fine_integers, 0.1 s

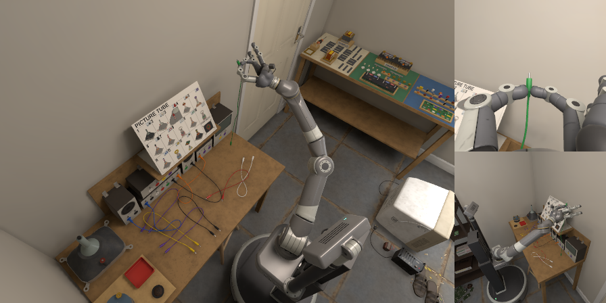R 721 -326 677, 92 31 25, 28 -95 14, 4, tips 0 -16 158, 30 126 156, 0 10 161, -30 126 155. Camera 117 593 1460, 33 -49 -81, -77 -63 7
72128,-32632,67736,-17986,-4268,-23656,356,0,-1645,15846,3034,12561,15558,0,1041,16109,-3034,12624,15537

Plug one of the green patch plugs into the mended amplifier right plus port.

72110,-32633,67761,-17988,-4269,-23655,0,0,609,14208,3034,12585,15536,0,-2492,13149,-3034,12646,15519
